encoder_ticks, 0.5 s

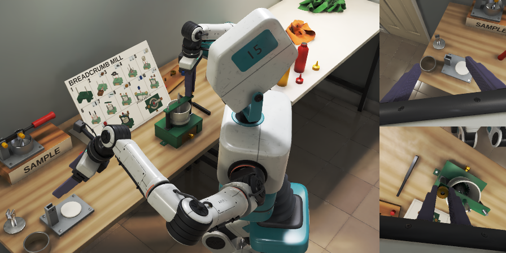R joints 140 75 -106 124 -61 109 -117, 306 -324 178, 1 0 -100, 19 98 0, 24. L joints 144 55 -121 105 -86 68 45, 562 285 253, 65 -3 -76, -5 -100 0, 102. Torso joints 229. Base. Camera 73 1148 1231, 12 -76 -64, -99 -17 2
3647,2897,841,3456,1356,3290,717,24,3682,2677,673,3246,1066,2819,2559,102,229,0,0,2048

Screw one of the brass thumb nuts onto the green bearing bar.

3630,2908,836,3469,1339,3276,715,12,3681,2674,673,3244,1067,2819,2559,102,228,0,0,2048
